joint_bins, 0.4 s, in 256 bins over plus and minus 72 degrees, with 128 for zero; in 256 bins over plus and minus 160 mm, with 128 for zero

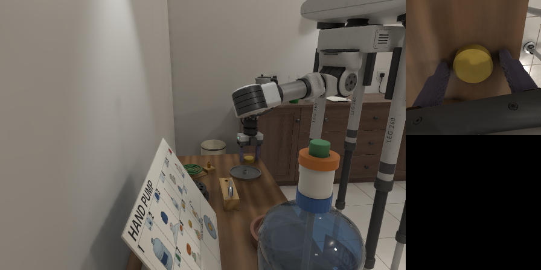R joints 1 86 116 131 111 74 -30, 378 -298 14, 1 0 -100, -96 27 -1, 67. Torso joints 669. Base. Camera 1105 607 504, -45 -84 -31, -88 48 -2

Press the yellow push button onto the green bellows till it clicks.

128 128 128 128 128 128 128 62 128 128 128 128
